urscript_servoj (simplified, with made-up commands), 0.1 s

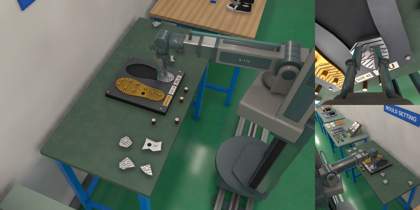R joints -18 88 53 52 0 -88 35, 586 177 905, 0 0 -100, -29 -96 0, 24. Torso joints 659. Base. Camera -13 1063 2009, 36 -50 -79, -82 -58 -1
servoj([-0.3184, 1.5428, 0.053, 0.052, 0.0034, -1.5439, 0.6155])
rq_move(190)
set_torso([0.659])
set_base([0.000, 0.000, 0.0000])

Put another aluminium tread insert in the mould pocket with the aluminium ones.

servoj([-0.3184, 1.5658, 0.052, 0.052, 0.0034, -1.5667, 0.6157])
